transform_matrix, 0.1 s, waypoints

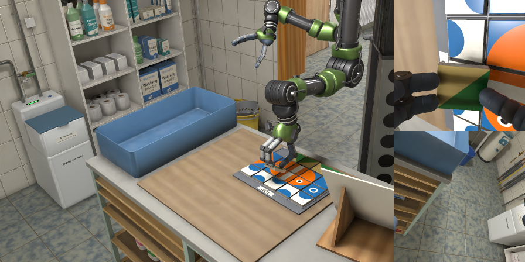R 446 -162 196, 73 46 -50, 68 -45 58, 126, tips 0 -75 146, 12 74 147, -12 74 147. L 319 546 66, 30 43 -85, -67 -54 -51, 36, tips 0 27 129, 12 -26 131, -12 -26 131. Base. Camera 306 1659 815, 19 -86 -48, -98 -16 -10
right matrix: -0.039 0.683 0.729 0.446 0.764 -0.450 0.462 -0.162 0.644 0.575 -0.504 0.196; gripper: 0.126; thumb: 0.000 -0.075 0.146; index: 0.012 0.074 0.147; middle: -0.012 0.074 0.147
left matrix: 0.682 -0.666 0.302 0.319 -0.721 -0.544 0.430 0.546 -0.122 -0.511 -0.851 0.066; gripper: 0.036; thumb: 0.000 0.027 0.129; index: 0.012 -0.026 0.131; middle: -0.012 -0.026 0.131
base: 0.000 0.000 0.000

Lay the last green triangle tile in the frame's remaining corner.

right matrix: -0.040 0.683 0.730 0.445 0.764 -0.450 0.463 -0.162 0.644 0.576 -0.504 0.196
left matrix: 0.945 -0.062 0.321 0.305 -0.181 -0.917 0.356 0.478 0.273 -0.394 -0.878 0.064; gripper: 0.021; thumb: 0.000 0.020 0.126; index: 0.012 -0.020 0.129; middle: -0.012 -0.020 0.129
base: 0.000 0.000 -0.001
